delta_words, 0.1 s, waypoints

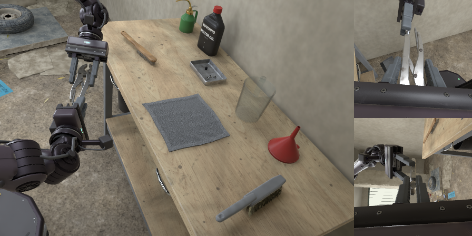R -159 532 567, -1 10 99, 21 97 -10, 10. L -179 533 664, -1 53 -85, -100 0 1, 44. Camera 1600, 12 68 72, 99 -17 0

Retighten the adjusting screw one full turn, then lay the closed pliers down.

R down 2 cw 3 tipleft 24 close 10 L up 2 away 1 tipaway 0 close 6
